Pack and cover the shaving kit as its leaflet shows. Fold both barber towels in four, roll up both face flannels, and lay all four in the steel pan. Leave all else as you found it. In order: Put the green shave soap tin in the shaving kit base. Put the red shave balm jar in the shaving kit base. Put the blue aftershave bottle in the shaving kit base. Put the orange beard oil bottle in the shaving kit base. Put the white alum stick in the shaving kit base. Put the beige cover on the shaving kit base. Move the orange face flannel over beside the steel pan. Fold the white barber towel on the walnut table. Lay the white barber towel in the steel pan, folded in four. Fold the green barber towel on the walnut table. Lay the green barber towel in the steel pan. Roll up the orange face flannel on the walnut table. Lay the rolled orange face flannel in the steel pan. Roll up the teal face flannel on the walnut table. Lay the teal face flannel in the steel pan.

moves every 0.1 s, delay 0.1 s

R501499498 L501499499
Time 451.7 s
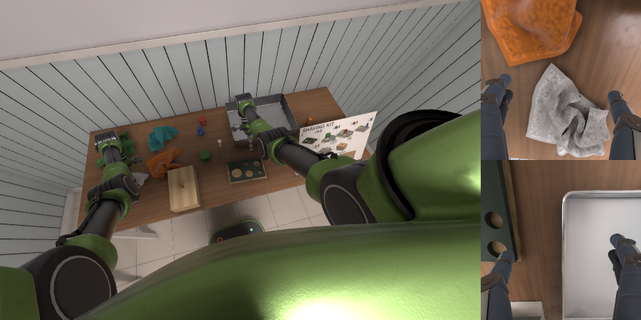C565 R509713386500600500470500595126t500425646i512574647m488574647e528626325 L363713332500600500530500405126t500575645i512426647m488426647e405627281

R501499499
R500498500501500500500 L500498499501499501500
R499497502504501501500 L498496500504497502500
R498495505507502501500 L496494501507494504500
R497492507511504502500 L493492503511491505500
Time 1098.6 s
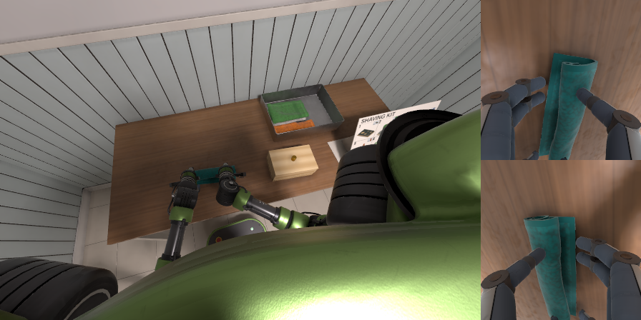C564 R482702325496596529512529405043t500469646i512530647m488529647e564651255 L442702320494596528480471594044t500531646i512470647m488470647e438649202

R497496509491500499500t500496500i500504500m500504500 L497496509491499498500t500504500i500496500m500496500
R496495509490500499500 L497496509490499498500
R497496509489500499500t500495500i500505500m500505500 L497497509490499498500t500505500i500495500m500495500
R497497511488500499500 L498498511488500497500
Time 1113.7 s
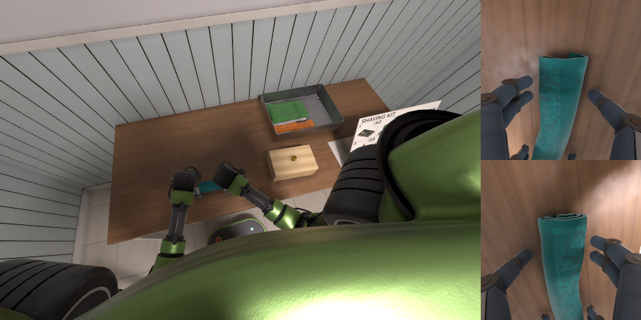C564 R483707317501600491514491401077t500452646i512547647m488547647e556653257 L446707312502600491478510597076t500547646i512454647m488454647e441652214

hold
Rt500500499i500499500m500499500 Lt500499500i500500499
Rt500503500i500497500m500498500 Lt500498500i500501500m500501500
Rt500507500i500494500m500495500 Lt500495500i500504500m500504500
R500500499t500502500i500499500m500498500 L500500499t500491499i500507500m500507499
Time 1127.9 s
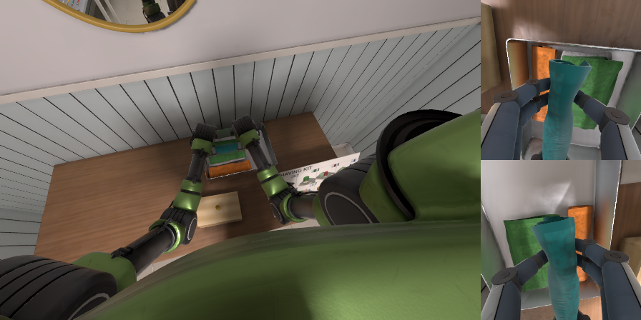C564 R499700367502599490522489403019t500481646i512518647m488518647e540652278 L462700359502599489478511597018t500518646i512483647m488483647e449647262

R503524510 L503525510
R502524510 L502524510
R501524510 L500524510
R499524510 L499524509
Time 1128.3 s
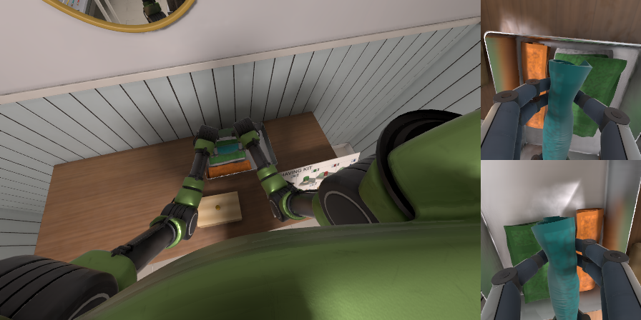C564 R500708371502599489522489403019t500481646i512518647m488518647e539651281 L463708362502599489478511597018t500518646i512483647m488483647e449646266

R498524510 L498524510501499500500
R497524510 L497525510
R497523511 L497524511
R497522511 L497523511
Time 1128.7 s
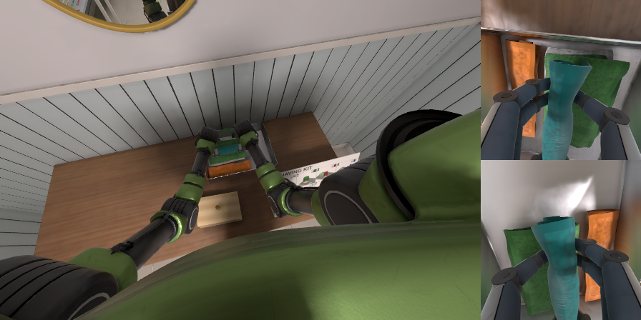C564 R499715374502599489522489403019t500481646i512518647m488518647e538650283 L463715365502599490478510597018t500518646i512483647m488483647e450644269

R497520511 L497520511
R497517510 L497517510
R498512507 L498512507
R499508504 L498507504
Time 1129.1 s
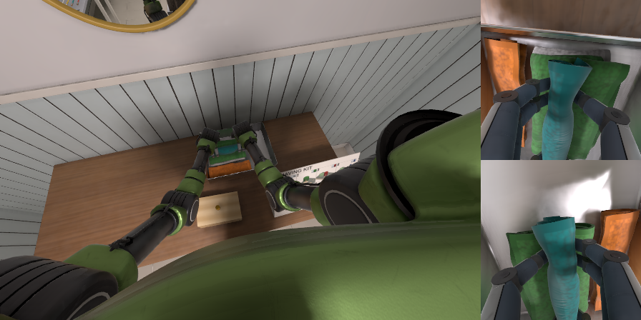C565 R498722377502599489522489403019t500481646i512518647m488518647e536649288 L462722369503599490477510597018t500518646i512483647m488483647e450641275

hold
hold
hold
hold
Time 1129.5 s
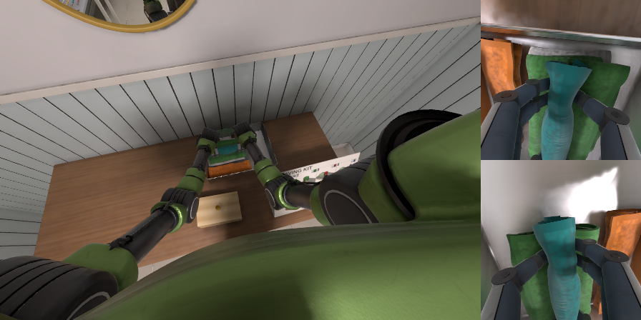C564 R498723378502599490522490403019t500481646i512518647m488518647e535649289 L461723370503599490477510597018t500518646i512483647m488483647e450640276

Rt500501500 Lt500499500
R499499500t500499500i500501500m500501500 L500500500t500501500i500499500m500499500
Rt500498500i500502500m500502500 Lt500503500i500497500m500497500
Rt500497500i500503500 Lt500503500m500496500
R500500499m500502500 Lt500503500i500497500
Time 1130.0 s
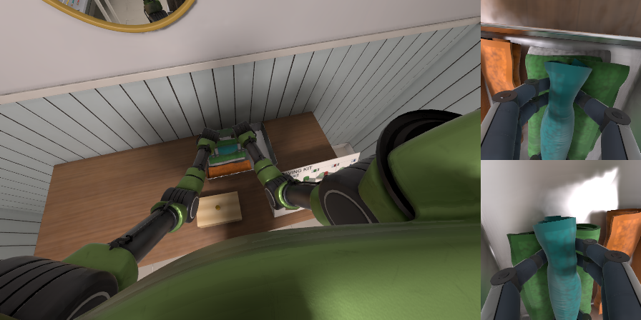C564 R498723378502599490522490403023t500480646i512519647m488520647e535649289 L461723370503599490477510597022t500520646i512481647m488481647e450640277

Lm500498499
Lt500501500i500499500
R500499499
Rt500498500i500502500m500502500 Lt500502500i500499500m500498500
L499500499
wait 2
R499499500t500498500i500502500m500502500 L499499499t500503499i500497499m500497500
